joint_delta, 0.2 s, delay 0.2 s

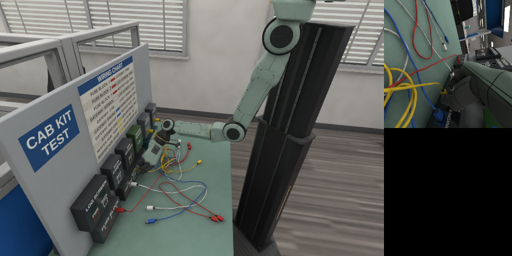R joints 55 8 75 50 -69 -131, 499 -328 55, 46 -37 -81, 63 78 0, 1, tips 21 43 148, 21 71 150, 8 55 75, -13 52 67. Torso joints 832. Base. Camera 738 468 816, -47 -70 -53, -84 54 4

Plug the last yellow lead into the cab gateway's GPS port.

R509535447515467437499t503537483i507464482m500500500r500500500 B500500500
